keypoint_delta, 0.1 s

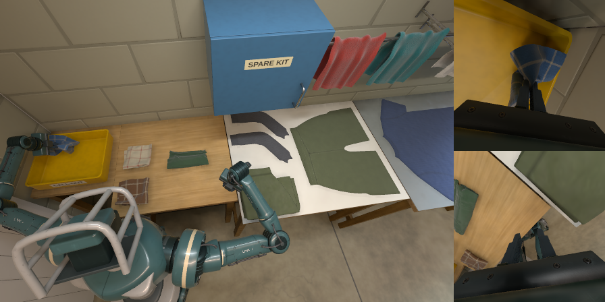R 29 921 322, -17 99 4, 85 16 -50, 33. L -914 977 568, -5 89 46, -13 -46 88, 4. Base. Camera 1080, 2 87 49, 100 -2 0

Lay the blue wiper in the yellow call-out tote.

R500500500 L503515481499498505500502497
